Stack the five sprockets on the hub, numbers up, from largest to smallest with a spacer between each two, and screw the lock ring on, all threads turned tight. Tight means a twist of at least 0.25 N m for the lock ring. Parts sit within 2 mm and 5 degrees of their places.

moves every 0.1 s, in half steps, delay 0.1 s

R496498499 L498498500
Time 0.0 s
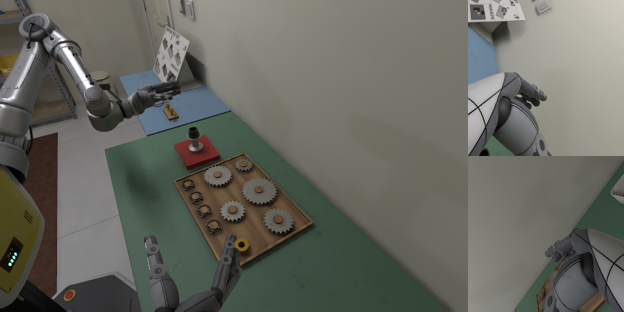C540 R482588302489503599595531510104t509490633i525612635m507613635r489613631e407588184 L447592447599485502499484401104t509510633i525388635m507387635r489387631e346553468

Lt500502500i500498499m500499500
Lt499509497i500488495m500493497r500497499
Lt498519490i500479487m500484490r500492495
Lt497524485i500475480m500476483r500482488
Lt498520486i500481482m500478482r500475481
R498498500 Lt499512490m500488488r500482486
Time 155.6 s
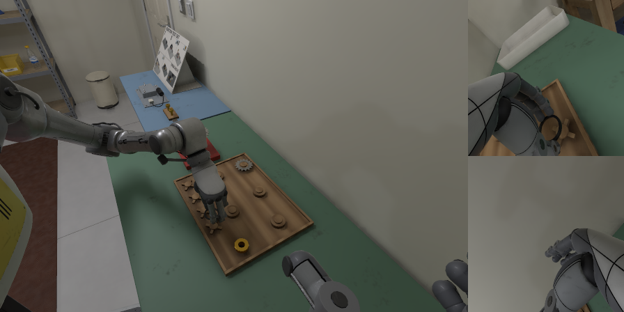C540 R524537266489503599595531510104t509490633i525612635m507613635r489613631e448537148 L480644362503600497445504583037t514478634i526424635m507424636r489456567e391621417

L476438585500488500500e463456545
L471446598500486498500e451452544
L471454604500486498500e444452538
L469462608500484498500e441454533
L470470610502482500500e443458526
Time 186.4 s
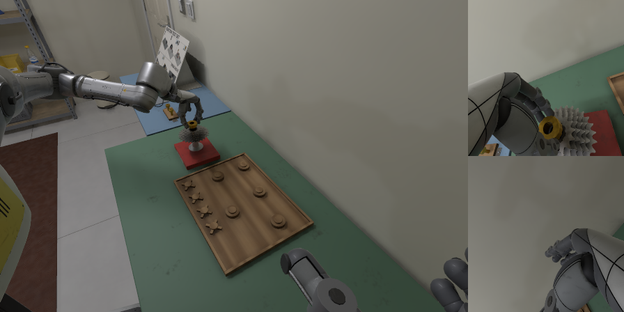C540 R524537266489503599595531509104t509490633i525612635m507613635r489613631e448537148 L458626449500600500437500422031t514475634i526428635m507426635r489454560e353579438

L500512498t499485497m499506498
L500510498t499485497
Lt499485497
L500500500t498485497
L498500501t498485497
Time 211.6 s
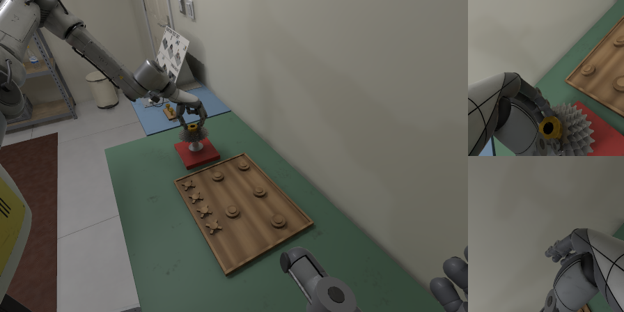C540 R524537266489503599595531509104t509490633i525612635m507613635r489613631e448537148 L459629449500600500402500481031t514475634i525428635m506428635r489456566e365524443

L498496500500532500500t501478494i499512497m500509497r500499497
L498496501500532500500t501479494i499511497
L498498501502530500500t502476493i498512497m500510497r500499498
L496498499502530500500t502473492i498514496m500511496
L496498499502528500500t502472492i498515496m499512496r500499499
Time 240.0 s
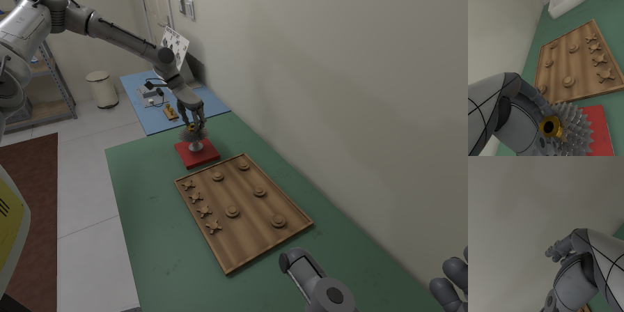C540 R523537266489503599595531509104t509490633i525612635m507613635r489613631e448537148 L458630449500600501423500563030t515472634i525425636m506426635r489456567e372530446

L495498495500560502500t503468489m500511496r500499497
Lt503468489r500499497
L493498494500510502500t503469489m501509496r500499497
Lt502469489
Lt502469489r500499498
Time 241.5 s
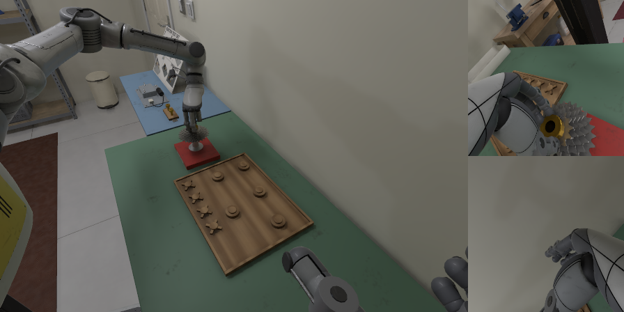C540 R524537266489503599595531510104t509490633i525612635m507613635r489613631e448537148 L459629449501600500503500600030t515473634i525425636m505428634r489453560e388545448

Lt501469489
Lt501469489
L495498497502522500500t501469489
L495500497502550500500t500469489
L494500499501568502500t500469489
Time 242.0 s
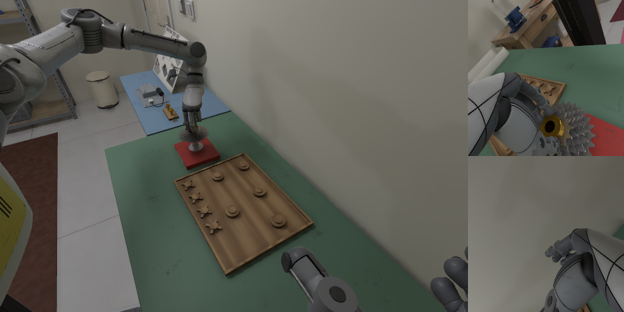C540 R524537266489503599595531509104t509490633i525612635m507613635r489613631e448537148 L459629449501600500509500600030t515473634i526426636m505428634r489453560e390546448

L497498497501574502500t500468489i498518495
L494498501501556502500t500469489i498519494
Lt500469489m502507497
Lt500469490i498521494
Lt499469490m501505498
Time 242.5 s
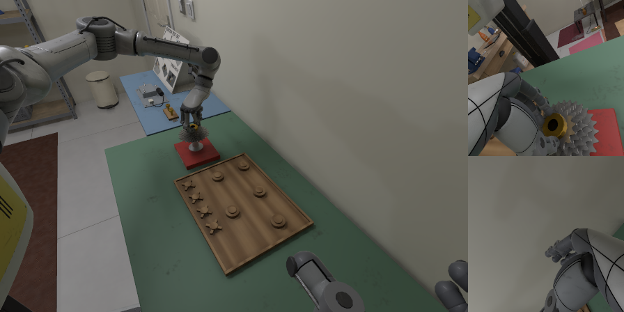C540 R524537266489503599595531509104t509490633i525612635m507613635r489613631e448537148 L460629448501600499554500584027t515472634i525425636m506431633r489453560e398551447

Lt499472491i498518495m500505498
L488500507501498502500t499487497i499508498m500502499
L486500507501496502500t500500499i500499500m500501500
L486498505502492500500m500499500
L488498506502490500500t500499500i500499500
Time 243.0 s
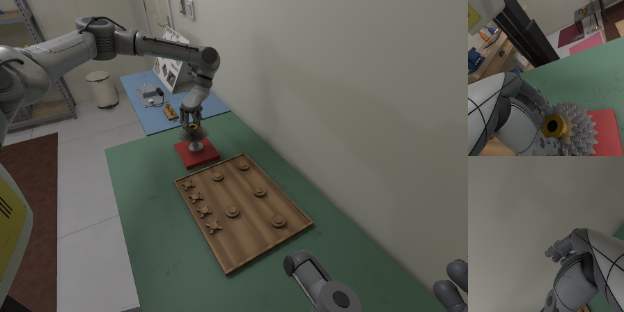C540 R524537266489503599595531510104t509490633i525612635m507613635r489613631e448537148 L459629448500600500552500585032t514475634i525424636m506430634r489453560e398551447

L493500504502466500500t500498500i500499500
L498500501500432500500t500499500i500498500m500500499e470478503
L498500501500408500500t500503500i500495500m500496500r500501502
L496498501500400500500i500497499m500495500r500502505
L496498501500400500500i500499500m501494501r500501506
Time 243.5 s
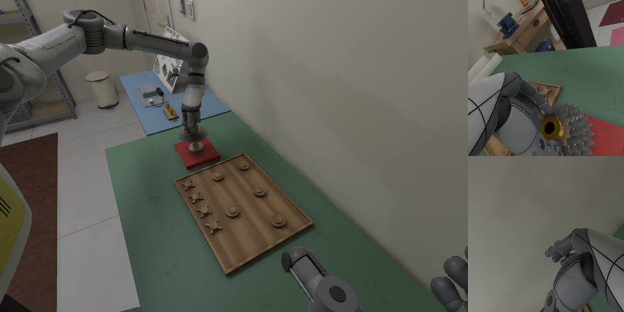C540 R524537266489503599595531510104t509490633i525612635m507613635r489613631e448537148 L458629449499600500505500600039t514477634i525421636m506424634r489454561e390546448

L498496500500400498500t500500499m501497501r500501506
L499496498500398498500t500499500r500501505
L499496498500398498500r500502504
L499496498500408498500r500501503
L496498499500420498500
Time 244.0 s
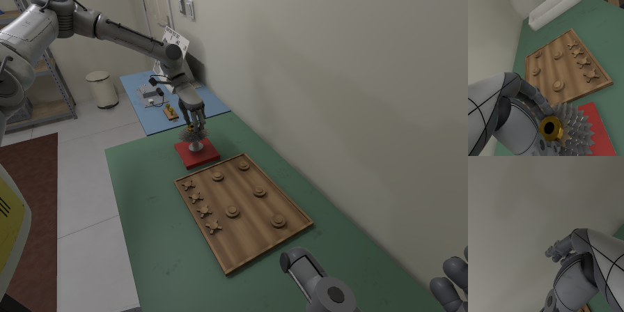C540 R524537266489503599595531510104t509490633i525612635m507613635r489613631e448537148 L458629449498600500426498567041t514478634i525421636m507421635r489456570e375533446

L498498500501428496500r500500501
L498498500501442496500
L499498498501458496500
L500498498500468498500
L500498500500470498500
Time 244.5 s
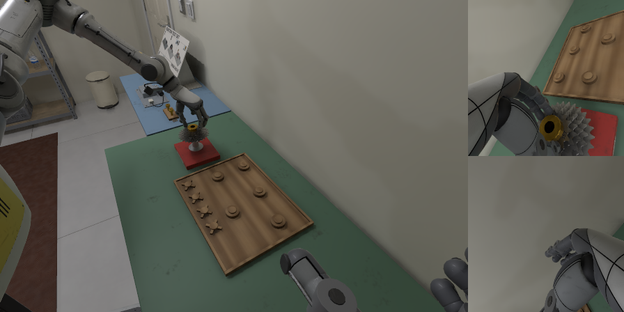C540 R524537266489503599595531510104t509490633i525612635m507613635r489613631e448537148 L458629449499600500403499522041t514478634i525421636m507421635r489456571e368524443

L499496498500470498500
L499496496501470496500
L497498493501474496500
L497502495499486498500
L499502498
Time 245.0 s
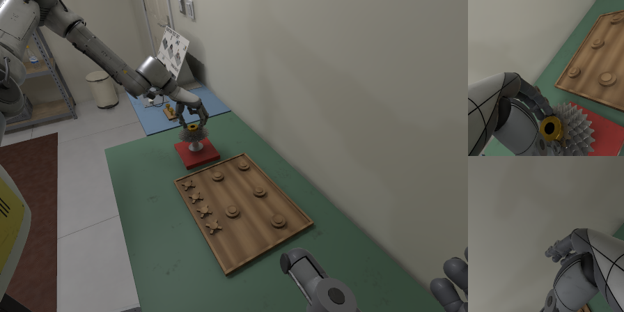C540 R524537266489503599595531510104t509490633i525612635m507613635r489613631e448537148 L458629449499600501400499498041t514478634i525421636m507421635r489456571e365524443

hold
hold
hold
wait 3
L497498497
hold
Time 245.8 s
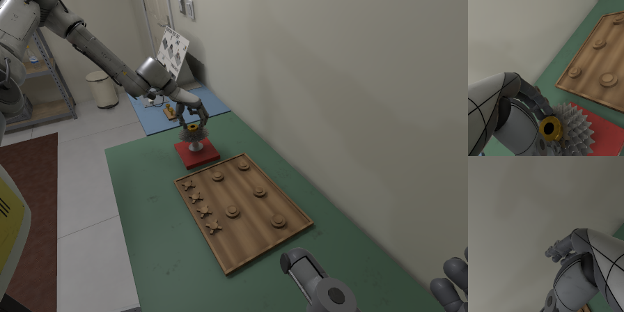C540 R524537266489503599595531509104t509490633i525612635m507613635r489613631e448537148 L459629449500600500400500497041t514478634i525421636m507421635r489456571e365524443

hold
L497500497500504500500t500499500i500502500
L496500499500506500500t501496500i500506500m500504500
L498498500500508500500t501495500i500506500m500505500
L498498500500508500500t501495500i500507499m500505500
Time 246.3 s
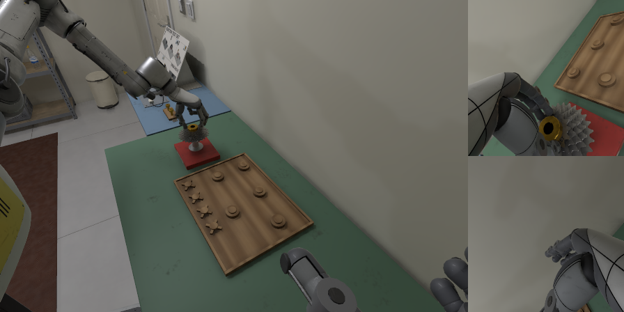C540 R524537266489503599595531509104t509490633i525612635m507613635r489613631e448537148 L458629449500600500400500500038t514477634i525423636m507421635r489456571e365524443

L499500498500508500500t500501500i500502499m500505500
L499500498502508500500t500494499i500505499m500502499
L496500499502508500500t502481495i499509497m499507497r500500498
L496498499500510500500t503469491i498515496m499512495r500500497
L496498501500516500500t503468489i498516495m499513495r500500497
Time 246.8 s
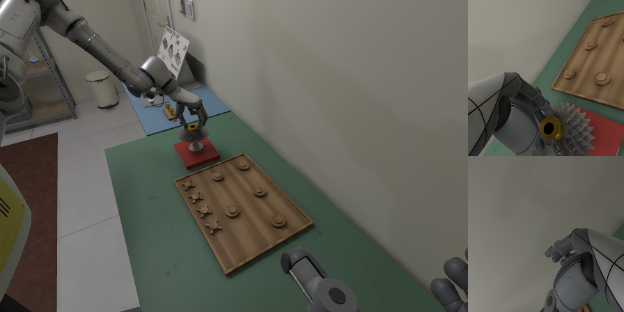C540 R524537266489503599595531509104t509490633i525612635m507613635r489613631e448537148 L459630449500600500400500507032t514475634i526427635m507426635r489456571e366524443

L498498500502524500500t503469490i498517495m500514495r500500497
L498498500502530500500t503470490r500500497
L499498498500532500500t502470490i498518495r500500497
L499498498500532502500t502470490r500500497
L498500500500544502500t502470490r500499497
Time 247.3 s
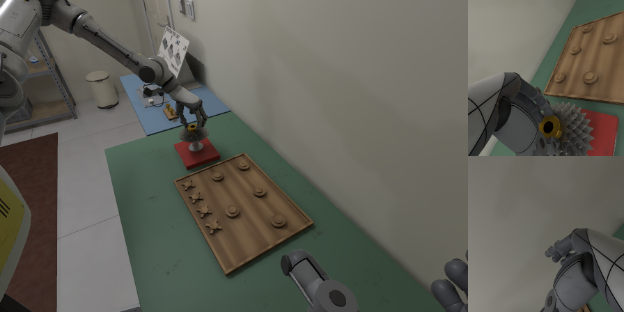C540 R524537266489503599595531509104t509490633i525612635m507613635r489613631e448537148 L458630449500600500403500526031t515473634i526426635m506426635r489456566e368524443

L499500498500564502500t502470490r500499497
L497498493498560500500t502470490i497519494m500512495r500499497
L497498493498534500500t502470490r500499498
L497498495500512502500t502470490
Lt502470490i498518495m501511496r499498499
